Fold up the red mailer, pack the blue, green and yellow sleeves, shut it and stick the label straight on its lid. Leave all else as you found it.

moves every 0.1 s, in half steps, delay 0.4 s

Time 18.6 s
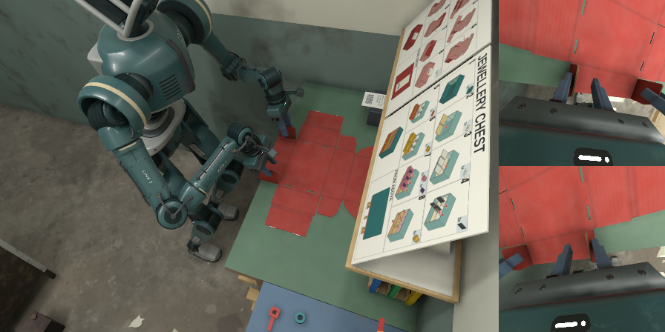C554 R496748426539592507465522409036e423718371 L511748461524592468464478410036e461729537

R508526518514500496500 L493526480488500505500
R505524512509500496500 L493524487489500503500
R501522510 L492522493
R482516513503500499500 L480514503497500501500
R467504514501500503500 L468504512501500503500
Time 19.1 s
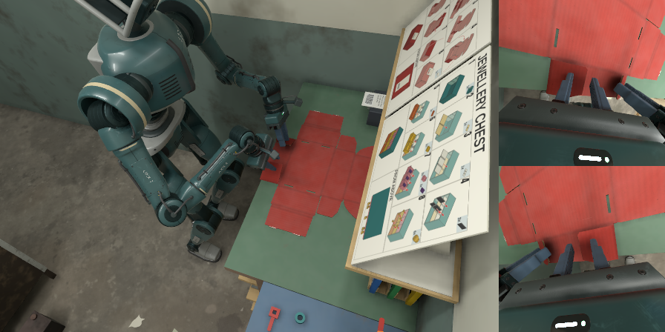C554 R499754433543588518465535413032e420722375 L508755454519588457465465413032e456731535

R471490507498496512500 L473490515509502508500
R486474492493494521503 L495476518520506509503
R491468475486496517500 L510470526523504504500
R487472463482498513505 L514472536523502497503
R480480457479500509500 L517480544522500494500
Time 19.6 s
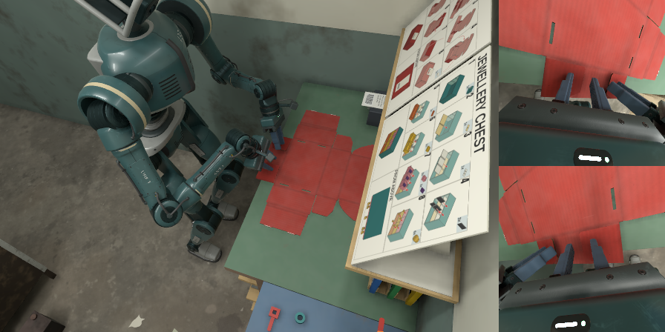C554 R494756436541589519466535413032e418723376 L502756455517589457465465413032e453732537

R482488454479500509500 L519488545523500492500
R485492457482500508500 L518492542518500492500
R487490465485500506500 L514490536513500493500
R490494481 L509492521506500497500
hold
